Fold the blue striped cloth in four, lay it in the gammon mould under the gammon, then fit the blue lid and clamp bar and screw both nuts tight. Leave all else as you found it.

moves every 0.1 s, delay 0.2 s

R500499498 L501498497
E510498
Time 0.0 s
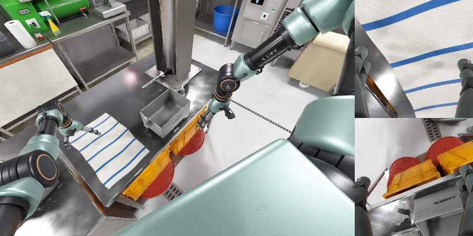C555 R541637343500600500411500455126t500425646i512574647m488574647e583513324 L378673339500600500589500545126t500575645i512426647m488426647e412589271 E473554

E535493
E566487
E589482
E593481
E575485
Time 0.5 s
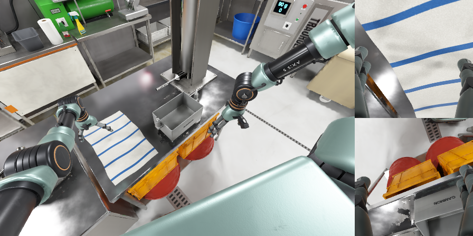C552 R564638331500600500403500475126t500425646i512574647m488574647e600513304 L403673361500600500597500525126t500575645i512426647m488426647e422589288 E485552

hold
hold
hold
hold
hold
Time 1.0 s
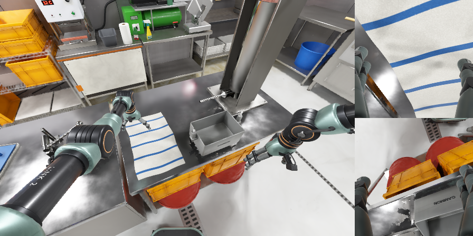C549 R587639311500600500400500500126t500425646i512574647m488574647e616514275 L440674381500600500600500500126t500575645i512426647m488426647e440590305 E500549

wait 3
R498498499501500501500
R495498500501501503500
R492498501502502505500
R489497503503504508500
R485495506503505511500
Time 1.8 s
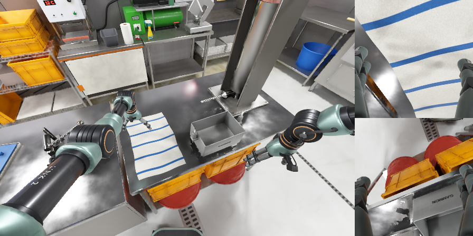C549 R586638311497600501400497501126t500425646i512574647m488574647e617515274 L440674381500600500600500499126t500575645i512426647m488426647e440591305 E500549

R483492509505505513500
R481490512507506514500
R478487514508508516500
R478483519510509518500
R479479523511510520500
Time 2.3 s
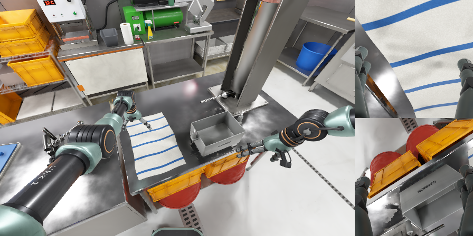C549 R577635317476596511404474510126t500425646i512574647m488574647e622518268 L440674381500600500600500499126t500575645i512426647m488426647e440591305 E500549

R481475527513511521500
R485471530515513521500
R490466534517515521500
R497463535517517520500
R505460536517520520500
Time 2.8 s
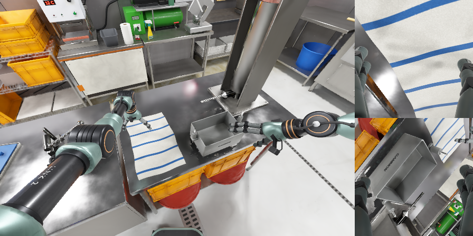C549 R567622333449576540423438518126t500425646i512574647m488574647e630526258 L440674381500600500600500499126t500575645i512426647m488426647e440590305 E500549

R513459536517522520500
R522461533516524519500e512538476
R530466529514525517500e509541477
R537472525511527516500e506544479
R541480520508528516500e503545480
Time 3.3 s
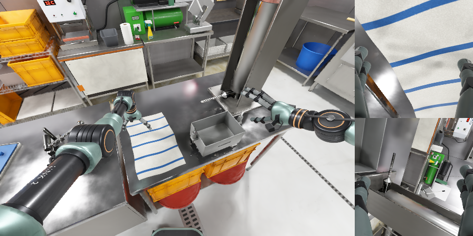C549 R574601354452539579458411519126t500425646i512574647m488574647e637541247 L440674381500600500600500499126t500575645i512426647m488426647e440590305 E500549

R542489514504528516500e500547484
R540500508499526515500e496547486
R536510502495525515500
R528519497491522515500
R519526495488518515500
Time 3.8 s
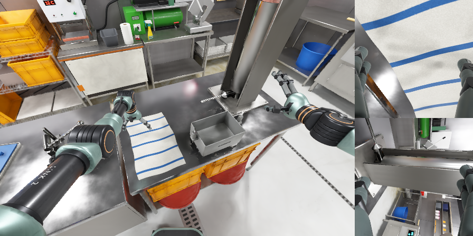C549 R596595364488525596496403525126t500425646i512574647m488574647e638564237 L440674381500600500600500499126t500575645i512426647m488426647e440591305 E500549

R513527494486515512500
R509523494484512508500
R506516495484509503500
R503509496485506500500
R501505496485503498500
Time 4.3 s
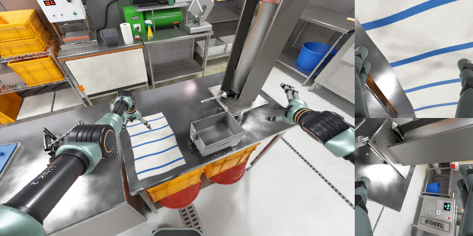C549 R606609362508548588525414544126t500425646i512574647m488574647e631587237 L440674381500600500600500499126t500575645i512426647m488426647e440590305 E500549

R498502495486500497500
R495501494486498498500
R492499494487497498500
R490497493487495498500
R488496493488493499500
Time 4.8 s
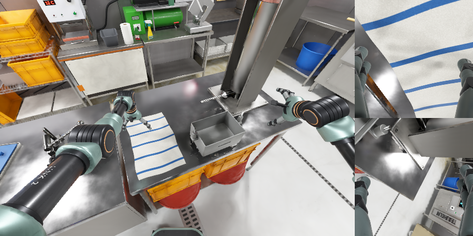C549 R605613360511570570523429567126t500425646i512574647m488574647e621600248 L440674381500600500600500499126t500575645i512426647m488426647e440590305 E500549

R489494493489493499500
R489493493490493499500
R490493493491493498500
R491493493492493498500
R492493494494494499500
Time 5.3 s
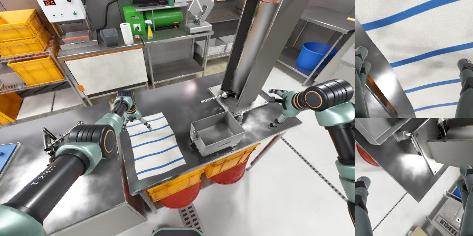C549 R599611357505582557513443581126t500425646i512574647m488574647e616603256 L440674381500600500600500499126t500575645i512426647m488426647e440591305 E500549

R493493494495494499500
R494494495496495499500
R495495496496496499500
R496496497
R498497497499499500500
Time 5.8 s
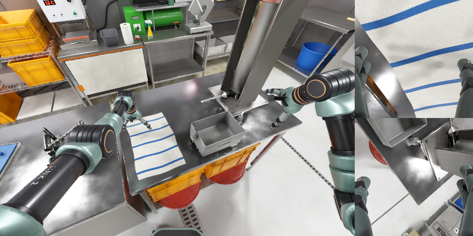C549 R596608354501588548502452588126t500425646i512574647m488574647e612604264 L440674381500600500600500499126t500575645i512426647m488426647e440591305 E500549

hold
hold
hold
R499499499
Rt500504500i500496500m500496500 L498498497500502500500
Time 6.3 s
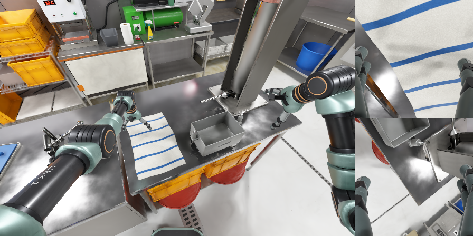C549 R595607353500588547501453588126t500425646i512574647m488574647e612604265 L440674381500600500600500499126t500575645i512426647m488426647e440591305 E500549

Rt500512500i500488500m500488500 L494495495500514500500
Rt500512500 L490491492500527500500
Rt500510499i500490499m500490499 L488489489500535500500
Rt500507500i500489500m500489500 L487488490500537499500
Rt500505500i500489500m500489500 L487489490500537499500
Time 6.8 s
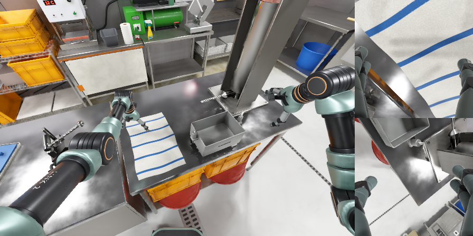C549 R595608354500588547501453588106t500438646i512561647m488561647e611604265 L437671379500600500594500466126t500575645i512426647m488426647e438598300 E500549

Rt500505500i500488500m500488500 L487489491500537500500
Rt500506500i500489500m500489500 L488489491500536500500
Rt500508500i500488500m500488500 L488489492500534500500
Rt500508500i500488500m500488500 L492493494500522500500
Rt500509500i500488500m500488500 L496497497500509500500
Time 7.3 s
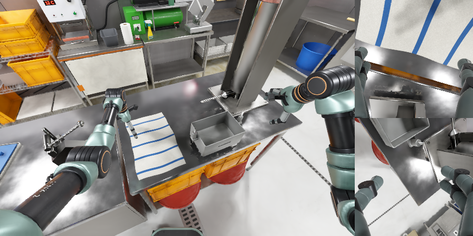C549 R595608354500588547501453588079t500447646i512544647m488544647e611604265 L431666375500600500553500415126t500575645i512426647m488426647e434605295 E500549

Rt500509500i500488500m500488500 L499499498
Rt500509500i500495500m500495500
Rt500509500i500495500m500495500
Rt500512500
R499498498t500502499i500497499m500497499 L499498498
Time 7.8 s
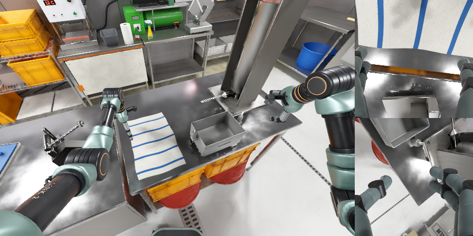C549 R595608354500588547501453588054t500460646i512531647m488531647e611604265 L430665374500600500546500411126t500575645i512426647m488426647e434606294 E500549

R499497497t500502500i500499500m500499500
Rt500504499i500498499m500498499
Rt500515497i500491498m500491498 L499499498
Rt500504500i500501500m500501500
Ri500503501m500503501
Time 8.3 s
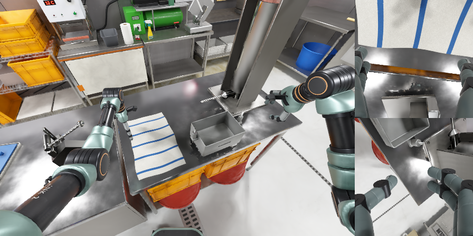C549 R595607353500588547501453588042t500468645i512527646m488527646e612604265 L430665374500600500546500411126t500575645i512426647m488426647e434606294 E500549

B501498500
B504492498
B509482495
B515470491
B520460489
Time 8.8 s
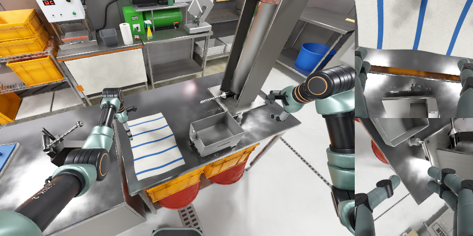C549 R596607354501588547501453588040t500471645i512528647m488528647e612604266 L431665374501600500546500411126t500575645i512426647m488426647e434606294 E500549

R507503501 B524452487
B527446485
L501498498 B529442483
B528443483
B528443484
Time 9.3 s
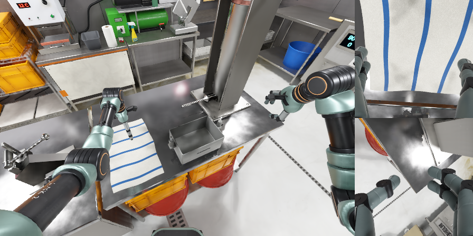C549 R595607353500588547501453588040t500471645i512528647m488528647e611604265 L430665374500600500546500411126t500575645i512426647m488426647e433606294 E500549

B527445485
B524452486
B520459488
B516467491
B511478494
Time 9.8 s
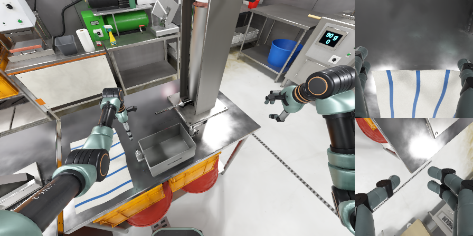C549 R595608353500588547501453588040t500471645i512528647m488528647e608604264 L429665374500600500546500411126t500575645i512426647m488426647e430606292 E500549

B506489497
hold
hold
hold
hold
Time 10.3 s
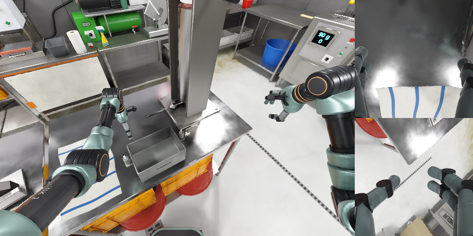C549 R595607353500588547501453588040t500471645i512528647m488528647e611604265 L430665374500600500546500411126t500575645i512426647m488426647e433606294 E500549

hold
hold
hold
hold
L484499481
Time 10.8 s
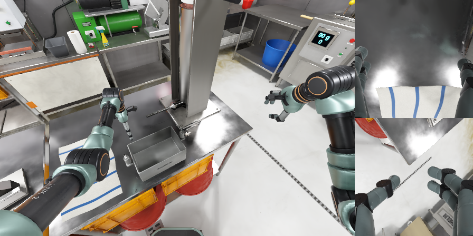C549 R595607353500588547501453588040t500471645i512528647m488528647e611604265 L430665374500600500546500411126t500575645i512426647m488426647e433606294 E500549

L469499463
L462500454
L460500451
L460500452
L459500452
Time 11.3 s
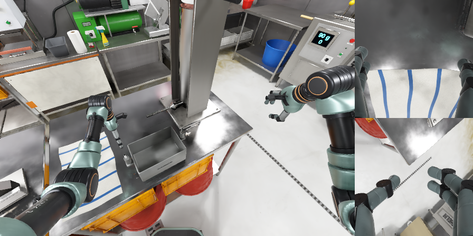C549 R595607353500588547501453588040t500471645i512528647m488528647e612604265 L418665360500600501546501411126t500575645i512426647m488426647e425615282 E500549

L460500452
L461500453
L460500452
L461500453500501500500
L475499469
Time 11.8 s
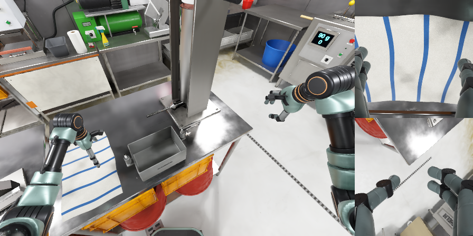C549 R595607353500588547501453588040t500471645i512528647m488528647e612604265 L396665334500600501546501411126t500575645i512426647m488426647e401619258 E500549

L489499486
L499499498499500499500
hold
L501501500
L500517499
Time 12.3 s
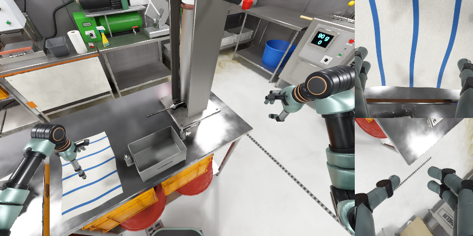C549 R595607354500588547501453588040t500471645i512528647m488528647e612604266 L388665324500600500545500411126t500575645i512426647m488426647e386611245 E500549

L499536499500499500500
L500537499
L501527500
L501517500
L501514499
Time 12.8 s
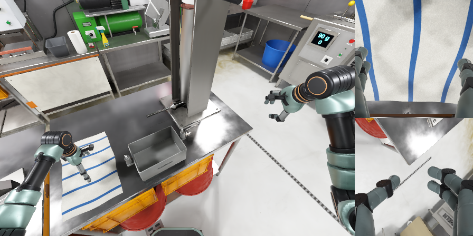C549 R595607354500588547501453588040t500471645i512528647m488528647e612604265 L388679325501600499546499411126t500575645i512426647m488426647e393617245 E500549

L500509498
hold
hold
Li500502501
L500504499500501500500
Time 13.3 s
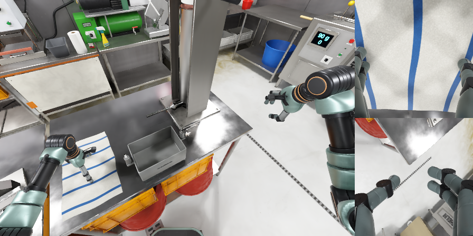C549 R595607354500588547501453588040t500471645i512528647m488528647e611604266 L387682325500600500546500411126t500575645i512425646m488425646e394618246 E500549

L502503505500508500500m500502501
L506501514500516500500i500502501
L508501519499522500500
L509500521499524500500t500498501
L509500520500523499500
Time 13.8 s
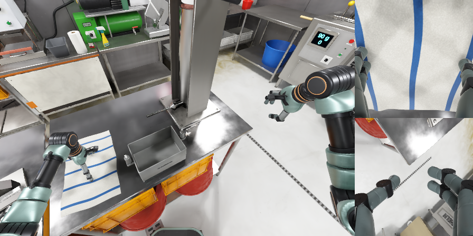C549 R595607354500588547501453588040t500471645i512528647m488528647e611604266 L390682331500600501527501404126t500576645i512426647m488427647e398619251 E500549

L509501520500523499500
L508501520500523500500
L508500520500524501500t500498501m500499500
L508500521500524500500m500499500
L508501521499524500500
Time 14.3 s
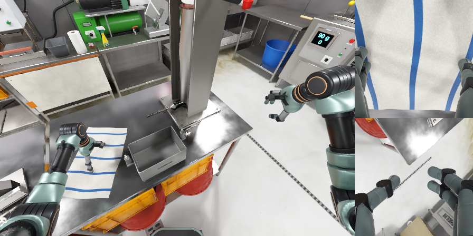C549 R595607354500588547501453588040t500471645i512528647m488528647e611604266 L394682340500600501490501401126t500576645i512426647m488427647e404620260 E500549

L508501521500523500500i500501500
L509501520500523500500m500501500
L508501520500524500500
L508501521500524500500
L507501521500523501500
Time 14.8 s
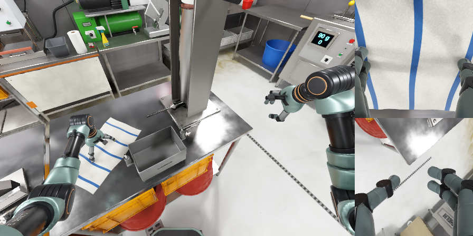C549 R595607354500588547501453588040t500471645i512528647m488528647e611604265 L398682353501600500445500416126t500575646i512427647m488426647e412617275 E500549

L507501521500524501500
L507500520500524500500
L507500520500523500500i500499500
L505501513500515500500t500498500m500500499
L503500505500507500500
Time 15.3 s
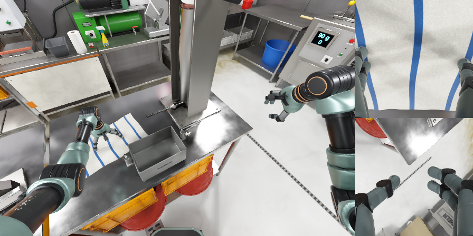C549 R595607353500588547501453588040t500471645i512528647m488528647e612604265 L402682364500600500416500446126t500575646i512426647m488426647e418609287 E500549

L500500499i500501500
Lm500499500
hold
R499500499 L499499498t500500501i500501501m500500501
R487510504497500502500 L501489499
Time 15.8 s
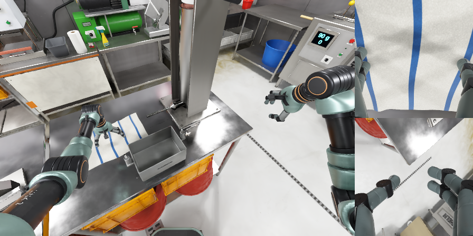C549 R595607353500588547501453588040t500471645i512528647m488528647e612604265 L403682366500600500413500452126t500574645i512425646m488425646e419608289 E500549

R471523511494499503500 L504476499500499500500t500497500i500504501m500504501
R460530514494499500500 L520469504500490500500t500489499i500512500m500512500
R457531514495499496500 L539470507500478500500m500512500
R459530513493500496500 L552471509500472500500t500490499i500510499m500510499
R460531513489500498500 L557472509500470500500t500493500i500510500m500511500
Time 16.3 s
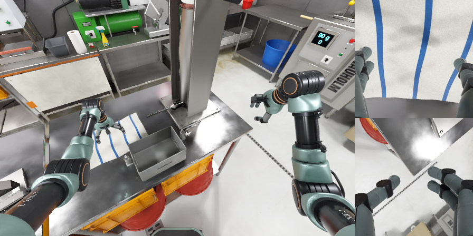C549 R583617358499591541500459591040t500471645i512528647m488528647e595613272 L409673367500600500418500443116t500567646i512434647m488434647e420609287 E500549

R460531514487499499500 L559472510500470500500t500494500i500511500m500511500
R460531514487499500500 L557473510500471500500t500495500i500511500m500512500
R464527514486499500500 L551475509500474499500t500494500i500511500m500511500
R468524513483499500500 L546479507500477499500t500493500i500511500m500512500
R473520510483500500500 L544480507500478500500t500492500i500511500m500512500
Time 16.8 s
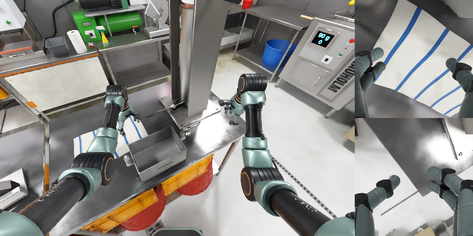C549 R561635366500598520498480598040t500471645i512528647m488528647e562616283 L439658372500600500459500409089t500556646i512450647m488451647e438608292 E500549

R484511504490500500500 L549477508500476500500t500491500i500512500m500512500
R495503500 L550476508500475500500t500491500i500512500m500512500
L531484504500484500500t500491500i500506500m500505500
L511493500t500491500i500506500m500505500
R499499498500500500500 Lt500488500
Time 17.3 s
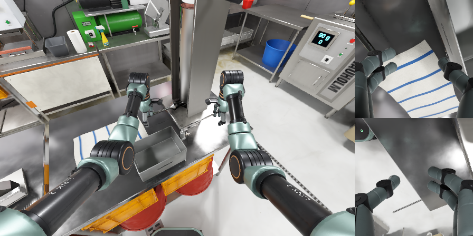C549 R552642369500600500497500600040t500471645i512528647m488528647e553607292 L464647377500600500500500400059t500544646i512467647m488468647e453600297 E500549

R498499499 Lt500499500i500502500
Lt500488497i500512497m500511497
Lt500495500i500501500m500501500
Lt500491499i500506499m500505499
R502499499 L501499498t500500501i500496501m500496501
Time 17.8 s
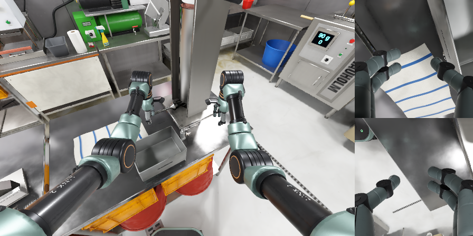C549 R552642369500600500497500600040t500471645i512528647m488528647e554607292 L465647377500600500502500400036t500529644i512476646m488476646e455599298 E500549

L501499498
hold
Li500498500
Lm500499500
R500498498
B501502506
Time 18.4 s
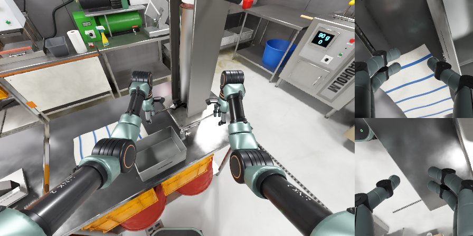C549 R552642369500600500497500600040t500471645i512528647m488528647e554607292 L465647377500600500502500400039t500529645i512473647m488473646e455599298 E500549

B502507520
B503513537
B504518552
B504520559
B504521560
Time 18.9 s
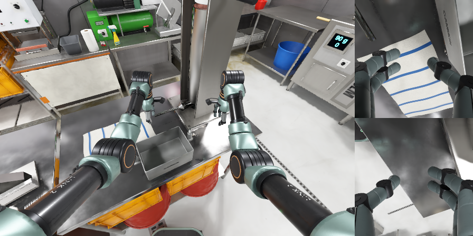C549 R552642369500600500497500600040t500471645i512528647m488528647e552607292 L464647377500600500502500400039t500529645i512472646m488472646e453599298 E500549

B504518552
R503499497 B503512537
B502506519
B502503512
B504506523
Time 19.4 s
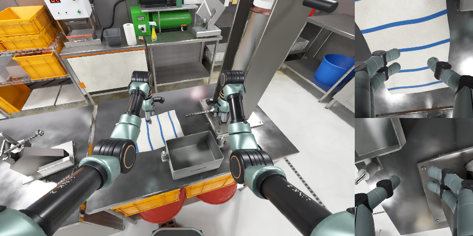C549 R553642369501600500497500600040t500471645i512528647m488528647e556607292 L466647377501600500502500400039t500529645i512472646m488472646e457599297 E500549

B506512540
B508517554
B510519561
B510519560
B508516550
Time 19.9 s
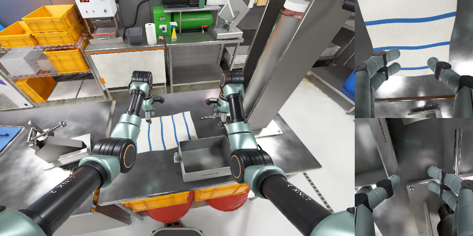C549 R551642369500600500497500600040t500471645i512528647m488528647e555607291 L464647377500600500502500400039t500529645i512472646m488472646e456599299 E500549

B505510534
B502504517
hold
hold
hold
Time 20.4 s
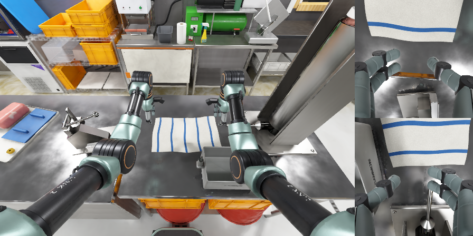C549 R553642369501600500497500600040t500471645i512528647m488528647e555607292 L465647377501600500502500400039t500529645i512472646m488472646e456599297 E500549

hold
hold
hold
hold
hold
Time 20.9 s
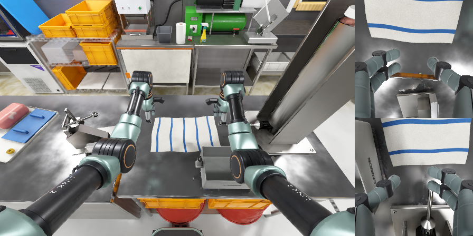C549 R552642369500600500497500600040t500471645i512528647m488528647e554607292 L465647377500600500502500400039t500529645i512472646m488472646e455599298 E500549

hold
hold
R499503499e500502502 L499503499e499501502
R500510499e500509502 L499510499e499509502
R500518499e500517502 L500519498e499516502
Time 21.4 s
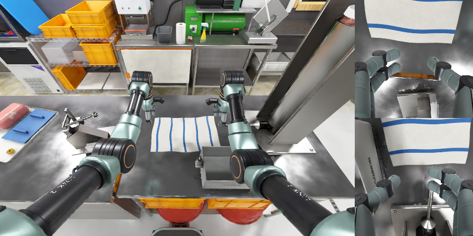C549 R552642369500600500497500600040t500471645i512528647m488528647e554607292 L465647377500600500502500400039t500529645i512472646m488472646e455599298 E500549

R500524499e500520501 L500524498e499519502
R500525499e500521500 L500525499e499519501
R500522498e500520501 L500522499e499519502
R500519499e500519502 L500519498e499518502
R500518499e500518502 L499518498e499518502
